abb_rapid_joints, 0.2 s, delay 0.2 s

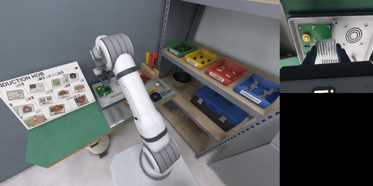R joints -9 40 81 0 59 -2, 673 101 87, -1 0 -100, 19 -98 0, 49. Torso joints 419. Base. Camera -5 118 648, 60 -27 -75, -41 -91 0
MoveAbsJ [-9.4,40.1,81.2,-0.2,59.2,-1.6], vmax, fine, tool0;
g_MoveTo 49.0;
Set_torso [419.0];
Set_base [0.0,0.0,0.0];

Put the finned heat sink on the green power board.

MoveAbsJ [-10.6,45.3,75.0,-0.1,60.2,3.0], vmax, fine, tool0;
g_MoveTo 38.1;
Set_base [0.1,0.0,0.0];
